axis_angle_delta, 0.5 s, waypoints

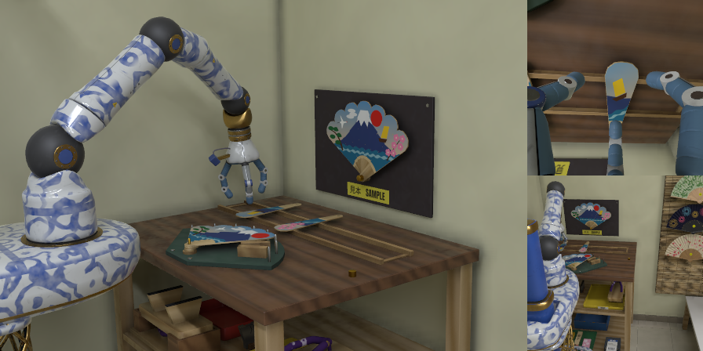R 610 150 75, 12 3 -99, 43 90 8, 81, tips 0 -48 147, 42 24 147, -42 25 146. Base. Camera -391 -1358 473, 56 80 -19, 82 -58 -3

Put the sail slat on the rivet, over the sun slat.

position: 1.6 2.5 -1.0; rotation: -0.15 0.30 0.94 21.7; gripper: 8.1; thumb: 0.0 -0.1 0.0; index: 0.0 0.0 0.0; middle: 0.0 0.0 0.0
base: 0.0 0.0 0.0
